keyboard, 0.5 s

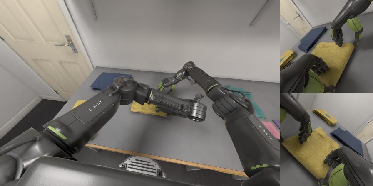R 176 504 435, -11 99 -11, -99 -11 -7, 41, tips 15 19 124, 21 75 125, 4 75 125, -12 76 122, -28 78 109. L 154 505 296, 0 99 15, 73 10 -68, 41, tips 15 -19 124, 21 -75 125, 4 -75 125, -12 -76 121, -28 -78 109. Base. Head 9 49. Camera 1346, 0 75 66, 100 0 0

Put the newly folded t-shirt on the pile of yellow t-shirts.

R> a1 f20 s5 L> f21 w1 x1
